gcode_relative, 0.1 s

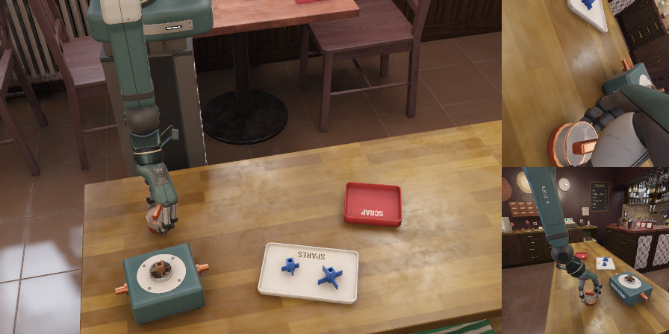R 536 39 828, -1 -28 -96, 88 45 -14, 51, tips 15 12 124, 21 79 125, 4 77 125. Camera 1498 205 1813, -75 4 -66, 9 100 -4

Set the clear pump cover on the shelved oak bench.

G91 G1 X-0.8 Y-0.6 Z10.9 A0.0 B0.0 C0.0 S73.7
M100 (thumb) 0.0 -12.8 -0.1
M100 (index) 0.5 14.0 0.0
M100 (middle) 1.0 15.0 0.0
